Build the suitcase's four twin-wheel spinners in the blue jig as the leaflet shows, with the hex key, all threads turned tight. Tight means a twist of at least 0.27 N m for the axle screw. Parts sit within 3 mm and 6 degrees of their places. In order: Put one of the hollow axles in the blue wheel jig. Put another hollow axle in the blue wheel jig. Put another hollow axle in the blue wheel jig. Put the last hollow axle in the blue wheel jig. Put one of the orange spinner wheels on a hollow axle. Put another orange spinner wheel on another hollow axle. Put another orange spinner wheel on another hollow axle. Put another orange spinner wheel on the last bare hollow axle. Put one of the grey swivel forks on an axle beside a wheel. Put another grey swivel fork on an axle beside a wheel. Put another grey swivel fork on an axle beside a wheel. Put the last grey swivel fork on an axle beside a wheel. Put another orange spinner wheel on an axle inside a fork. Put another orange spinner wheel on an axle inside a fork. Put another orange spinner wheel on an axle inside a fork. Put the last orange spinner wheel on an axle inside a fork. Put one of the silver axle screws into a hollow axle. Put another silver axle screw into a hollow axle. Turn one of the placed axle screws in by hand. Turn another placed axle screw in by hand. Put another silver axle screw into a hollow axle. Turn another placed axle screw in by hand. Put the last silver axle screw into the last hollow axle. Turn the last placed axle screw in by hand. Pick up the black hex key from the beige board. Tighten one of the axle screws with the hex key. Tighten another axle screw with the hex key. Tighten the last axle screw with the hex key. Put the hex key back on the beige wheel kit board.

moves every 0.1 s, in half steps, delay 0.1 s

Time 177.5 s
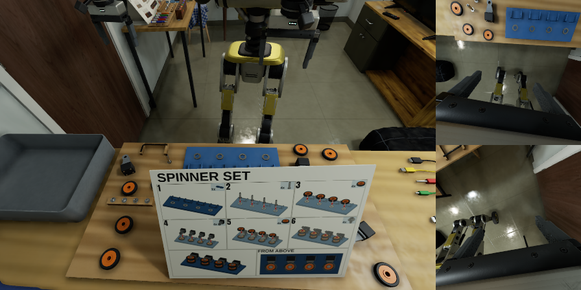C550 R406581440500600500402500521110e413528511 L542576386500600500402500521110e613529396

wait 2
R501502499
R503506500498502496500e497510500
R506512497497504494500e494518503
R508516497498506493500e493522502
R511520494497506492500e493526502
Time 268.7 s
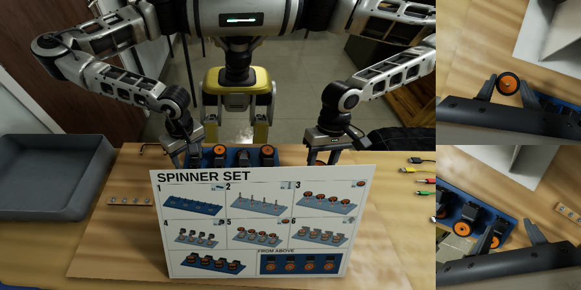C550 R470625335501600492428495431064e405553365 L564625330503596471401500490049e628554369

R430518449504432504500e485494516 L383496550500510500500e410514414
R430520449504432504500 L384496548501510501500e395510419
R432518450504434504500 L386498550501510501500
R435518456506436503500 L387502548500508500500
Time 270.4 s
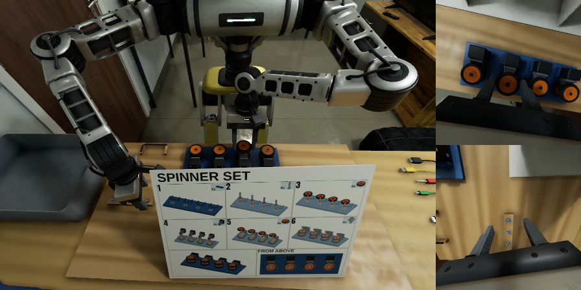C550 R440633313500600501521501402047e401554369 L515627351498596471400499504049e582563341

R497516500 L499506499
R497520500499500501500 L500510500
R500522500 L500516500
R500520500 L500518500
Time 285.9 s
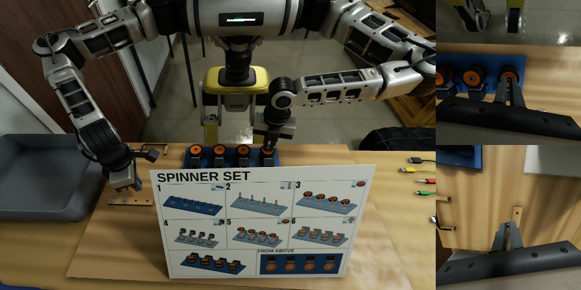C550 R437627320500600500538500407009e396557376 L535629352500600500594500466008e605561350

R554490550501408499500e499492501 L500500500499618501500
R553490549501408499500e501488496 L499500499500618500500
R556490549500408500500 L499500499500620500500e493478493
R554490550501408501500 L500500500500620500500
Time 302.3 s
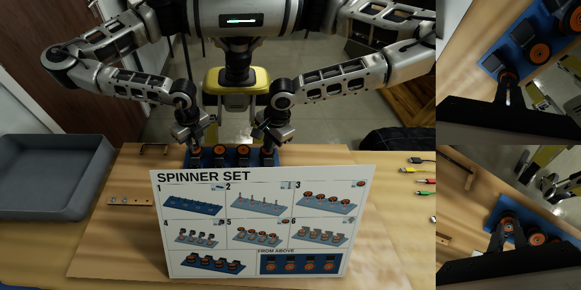C550 R474629354501600500568500573019e404560366 L535630352500600500456500590008e601546346

R500500500500450500500 L500500500500550500500
R500500500500482500500 L500500500500518500500
R500500500
hold
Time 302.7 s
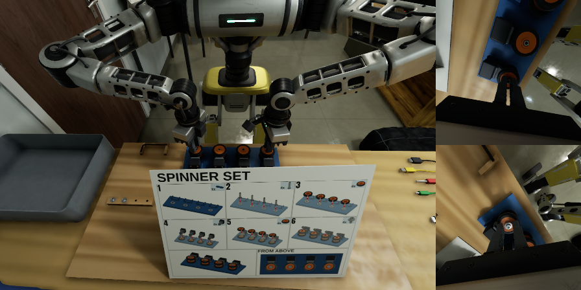C550 R474629354500600500542500591019e405559365 L535630352500600500486500599008e600544346

R500500500500506500489 L500500500500496500511
R500500500500534500500 L500500500500480500500
R500500500500568500500e500500500 L500502500500460500500
R500500500500594500497 L500500500500438500500
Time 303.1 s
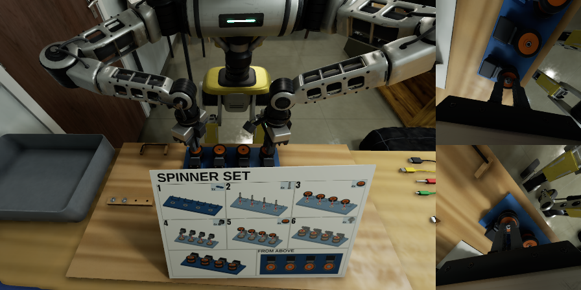C550 R474629354500600500557500582009e405559365 L535630352500600500476500597019e600544346

R500500500501610501500 L500500500500422500500
R500500500501618501500 L500500500500416500500
R500500500500620500500 L500500500500414500500e504510501
R500500500500620500500 L500500500500414500500
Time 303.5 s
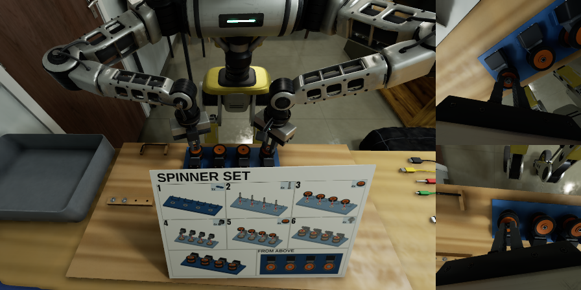C550 R475629354500600501599500516009e404561366 L535630352500600500428500569019e601547346

R500500500500620500500 L500500500501416499500
R500500500501618501500 L500500500503416500500e501508501
R500500500501618501500 L500500500501414501500
R499502501501620501500 L500500500500414500500
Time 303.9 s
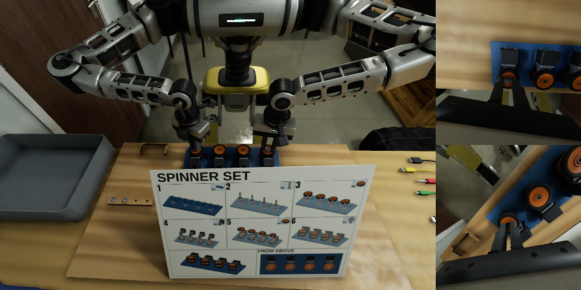C550 R475629354501600501576500435009e404565368 L535630352500600501401500514019e602549347

R499502501500620500500 L500500500500416500500
R499502501500618500500e499510504 L500500500500416500500
R500502500501618501500 L500502500501414499500
R500502500501620501500 L500500500501414499500e497508500
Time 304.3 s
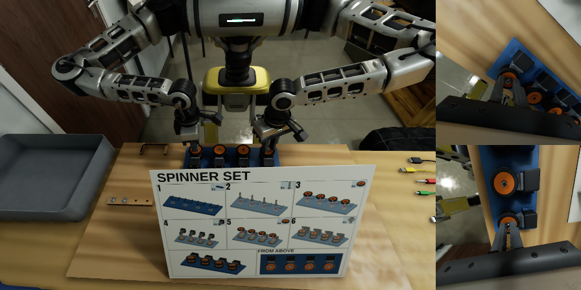C550 R475629354501600500509500400009e404568369 L535630352500600500408500460019e603551347

R500502500503620500500 L500500500500416500500
R499502501501620499500 L499500501500416500500
R499502501500620500500 L500500500500414500500
R500502500501618501500 L500500500500414500500
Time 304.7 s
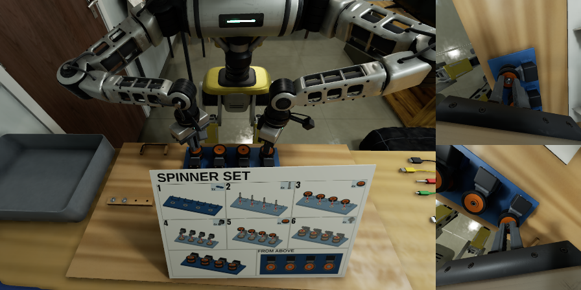C550 R474629354501600500422501438009e404572370 L535630352500600501456501410019e604554348

R500502500501618501500e502514504 L501500501500416500500e503508503
R500502500500620500500 L500500500500416500500
R500502500500620500500 L500500500501414499500
R500502500500618500500 L500500500501414499500
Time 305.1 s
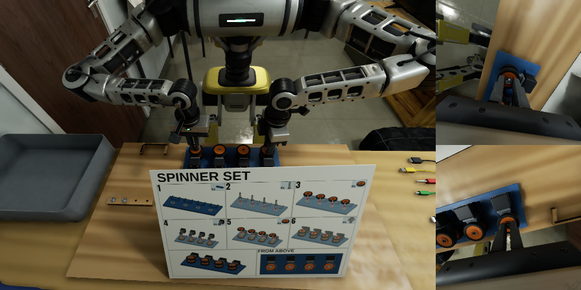C550 R474629354501600500402501520009e404575372 L535630352499600501517501402019e605556348

R500502500500618500500e503516506 L499500499500416500500
R500502500500620500500 L500502500500416500500
R500502500500618500500 L500500500500418500500e503508503
R500502500500604500500 L500500500500430500500
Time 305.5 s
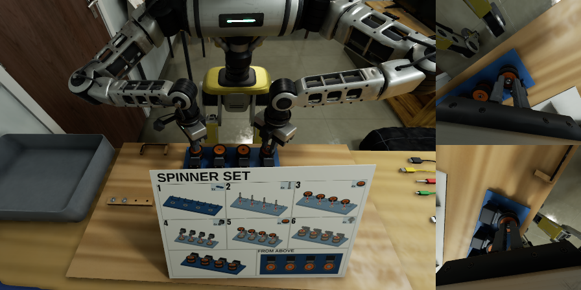C550 R474630354500600499453501588009e405579373 L535630352499600501572501430019e606560349

R500502500500584500500 L500500500500446500500
R500502500500550500500 L500500500501470499500
L500500500500490500500
R500500500500502500500
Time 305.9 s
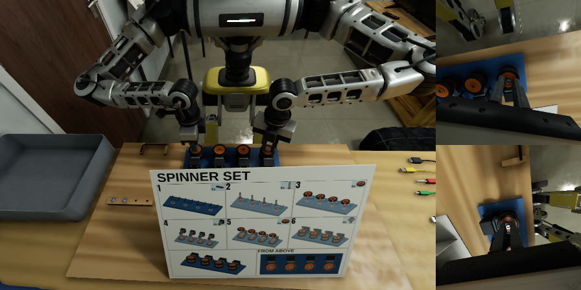C550 R474630354500600499502501600009e406583375 L535630352500600501590501457019e606561350

L500500500500500500500
R500500500500494500510 L500500500500506500489
R500502500500466500500 L500500500500534500500
R500502500500432500500 L500500500500568500500
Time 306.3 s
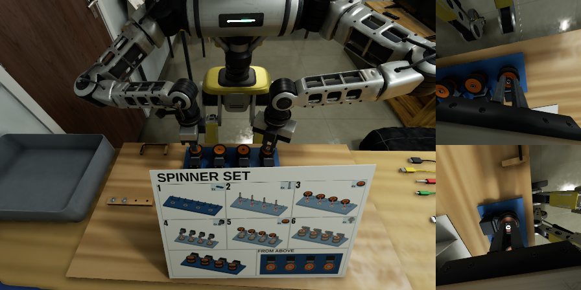C550 R474630354500600499497501600019e406583375 L535630352499600500589501453009e606561350

R499500499500406500500e495478490 L500500500500594500500e494482495
R500498500500390500500 L500500500497610500500
R500498500500382500500 L500500500497618500497
R500500500500380500500 L500500500499620501506
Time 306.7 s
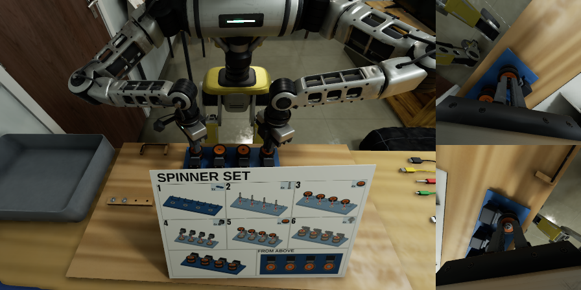C550 R474630354500600499433501574019e405579373 L535630352499600500537500407009e605558349

R500500500500380500500 L499500499499620501500e496478496
R500500500500382500500e498476490 L500500500499620501500
R500500500500382500500 L500500500499620501500
R500500500500380500500 L500500500500620500500
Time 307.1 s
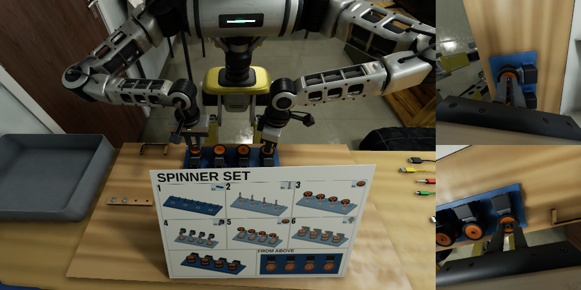C550 R474630354501600500400501506019e404575371 L535630352499600500461499408009e604554348

R500500500500380500500 L500500500499620499500
R500500500500382500500 L500500500497620500500e493480496
R500500500500382500500 L500500500499620501500
R500500500500380500500e500478492 L500500500500620500500
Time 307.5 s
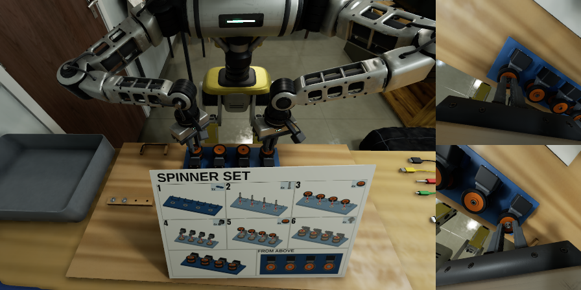C550 R474630354501600500431501428019e404572370 L535630352499600500404499471010e603550347

R500500500500380500500 L500500500500620500500
R500500500500380500500 L500500500499620501500
R500500500500380500500 L500500500499620501500e491484497
R500500500499382499500 L500500500499618501500
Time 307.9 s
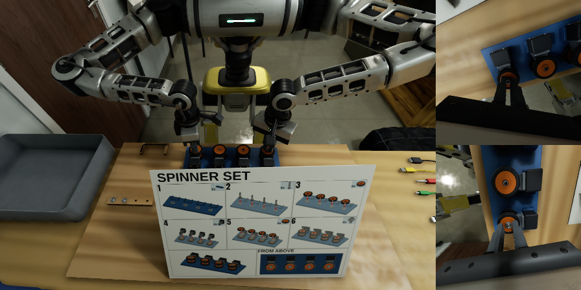C550 R474630354500600501523501403019e404568369 L535630352499600501423498564010e602547347

R500500500499382499500 L500500500499604499500
R500500500500380500500 L500500500499586499500
R500500500499380501500e504478490 L500500500500550500500
R501500499500380500500 L500500500501518501500
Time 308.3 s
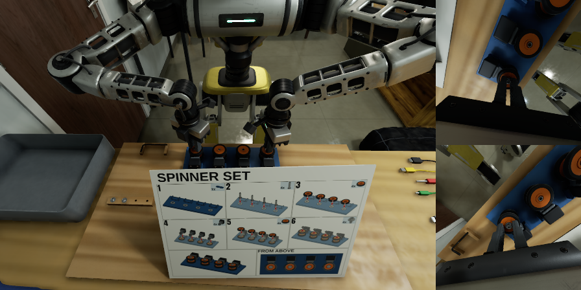C550 R474630354500600501584500445019e404565367 L535630352500600501477499597009e600545346

R500498500500380500500
R500500500500382500500
R500500500499382499500
R500500500500384500500
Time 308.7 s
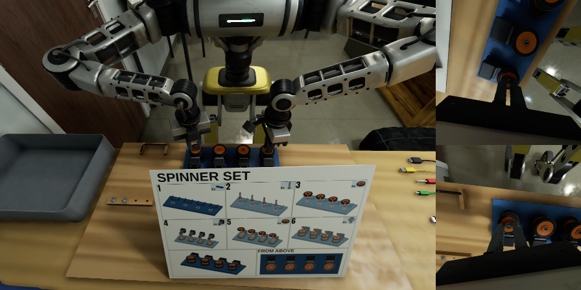C550 R474630354500600500592500540019e405561366 L535630352499600501485499599009e600544346

R500500500500396500500
R500500500500414500500e501484496
R499500499500450500500
R500500500500482500500
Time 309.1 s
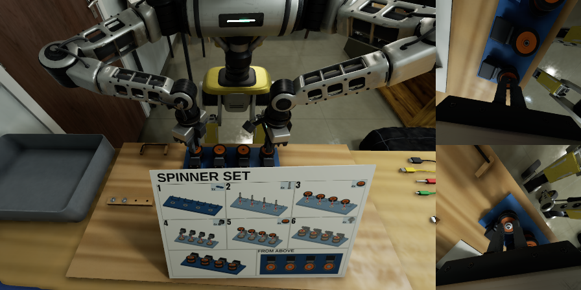C550 R474630354500600500545500589019e405558365 L535630352499600501485499599009e600544346

hold
hold
R500500500500500500489 L500500500500500500513
hold
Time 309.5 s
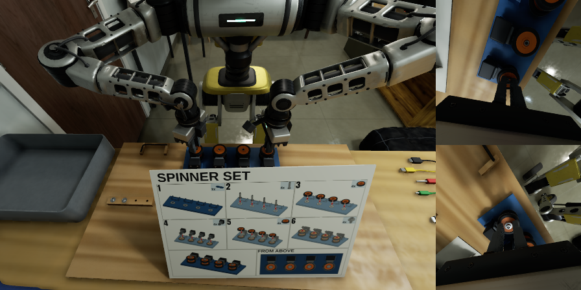C550 R474630354500600500542500591016e405558365 L535630352499600501485499599009e600544346

hold
hold
R500500500500518500497 L500498500
R500500500500550500500 L500492500
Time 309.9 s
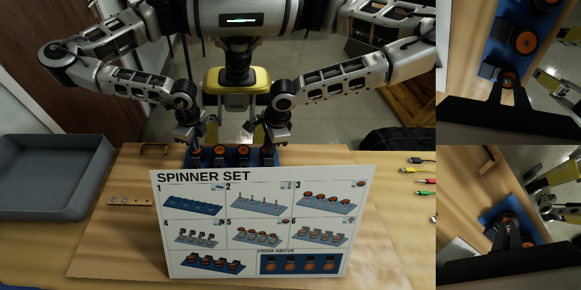C550 R474630354500600500543500590008e405558365 L535630352499600501485499599022e600544346

R500500500500582500500 L500484500499496499500
R500500500500604500500 L503474500499488499500
R500500500500616500500 L507470498500472500500e513480509
R500500500500620500500 L513472498501452501500e518480513
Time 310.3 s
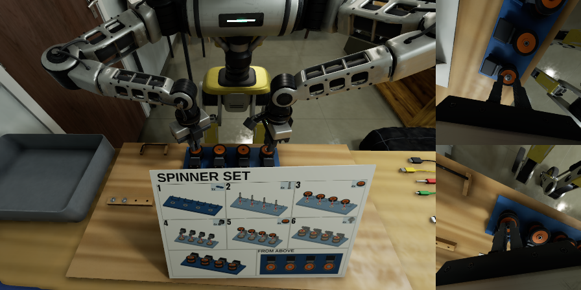C550 R474630354500600500588500548008e405560366 L535626352500600501479499598022e601543347

R500500500500620500500e500510503 L515480498500434500500
R500500500500618500500 L518488498500418500500
R499500499500618500500 L521496498501408499500
R499500499500620500500 L521500498501404499500
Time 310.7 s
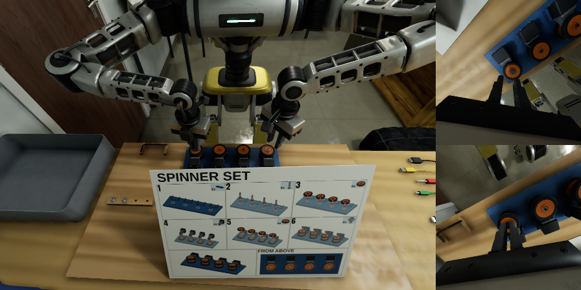C550 R475630354500600500593500463008e404563367 L539622351499600500433499574022e605540350

R500500500500620500500 L521500498500404500500
R500502500500620500500 L524498498500404500500e528500517
R500502500501618501500 L524498498501402499500
R500502500501618501500e500512503 L521498498501402499500
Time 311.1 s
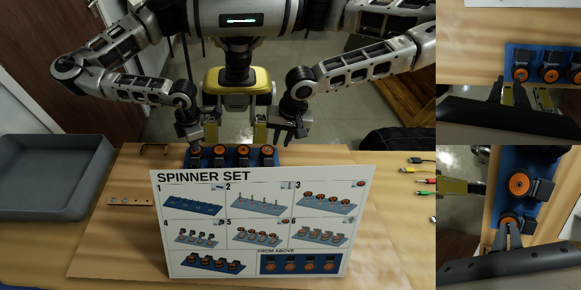C550 R474630354501600500541500409008e404567368 L543622351499600500402499521022e611541353

R499502501500620500500 L521500498500404500500
R499502501500620500500 L523498496500404500500
R500502500500620500500 L521498498501404501500e525506520
R500502500501618501500 L521498498500404500500e519504518
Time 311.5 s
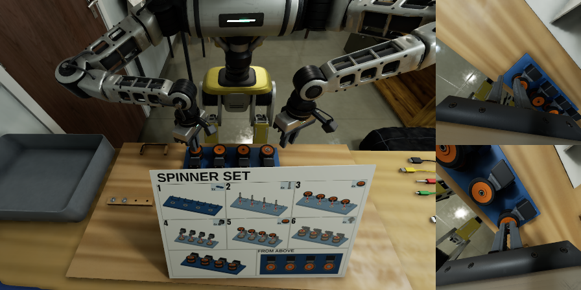C550 R474630354501600500447500415008e404570370 L548621350499600500417499444022e616543356

R500502500500618500500 L524498498501404499500e519502518
R500502500500620500500 L523498496501404499500e523502519
R500502500500620500500 L521500498500404500500e521504519
R500502500500618500500 L521500498500404500500e522506520
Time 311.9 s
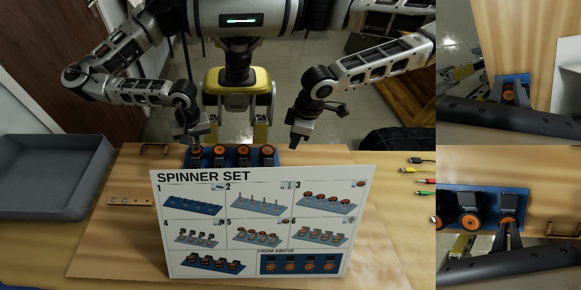C550 R474630354500600500401500487008e404574371 L553621350499600500473500404022e620543360

R500502500500618500500 L524498498501404499500e518508519
R500502500500620500500 L524498498501404499500e519508520
R500502500500620500500 L521498498500404500500e515504519
R500502500500620500500 L521498498500404500500e516504521
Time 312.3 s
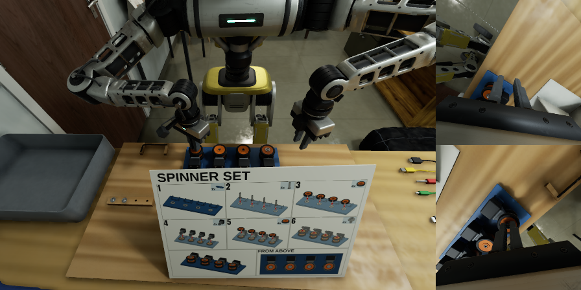C550 R474630354500600500426500568008e405578373 L558621349500600500542500409022e625545365

R500502500500610500500 L523498496500404500500e518502522
R500502500500596500500 L523498496501404499500
R500502500500568500500 L521498498501404499500
R500502500500534500500 L521500498501404499500
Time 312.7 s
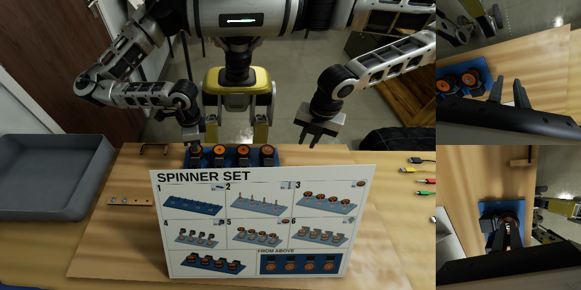C550 R474630354500600500493500600008e406582374 L562620349500600500591500459022e628545369

L523500499500404500500
L524498498500404500500e514502524
Re497492497 L523498496501404499500e512498519
L521498498501404499500e514502521
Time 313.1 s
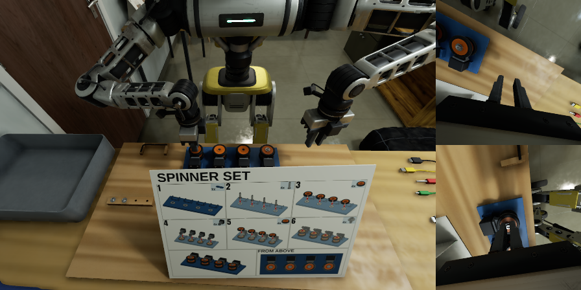C550 R474630354500600500502500600008e406584375 L567620348500600501598500520022e632547374

L521498498501404499500e515504522
L521498498500404500500e514502524
L521500498500404500500
L521500498501404499500
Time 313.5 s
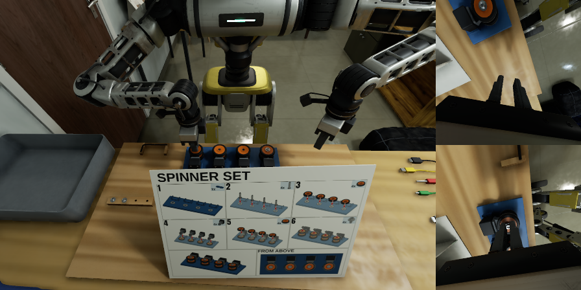C550 R474630354500600500502500600008e406582374 L572620348499600501554500584022e634547379

L521498498501408499500
L520498496500420500500
L515498498500438500500
L510500498501458499500
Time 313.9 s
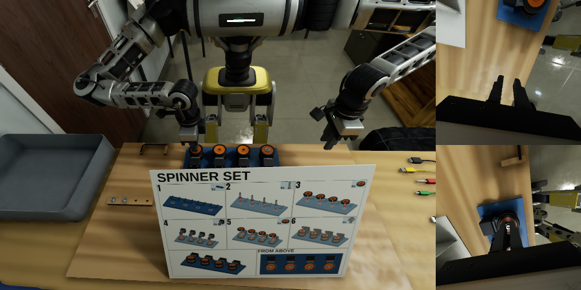C550 R474630354500600500502500600008e406582374 L576619347499600501500499600022e637549383

L504500498501478499500
L500500500500492500500
hold
L500500500
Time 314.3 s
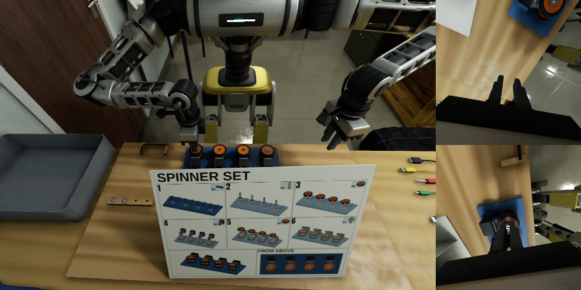C550 R474630354500600500502500600008e406582374 L577619347499600501480499598022e637549384

hold
R500502500500482500511
R500502500500452500500
R500500500500424500500
R500498500500402500500
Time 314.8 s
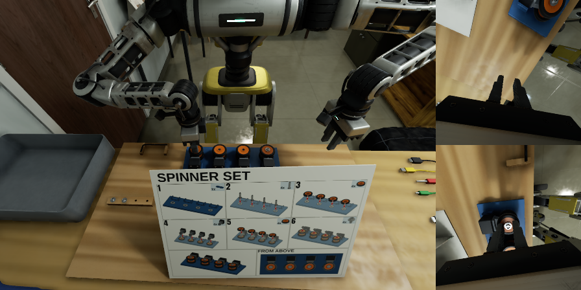C550 R474630354500600500486500599019e405582374 L577619347499600501480499598022e637549385

R500498500500390500500
R500500500500388500500
R500500500500388500500e493476490
R500500500500388500500
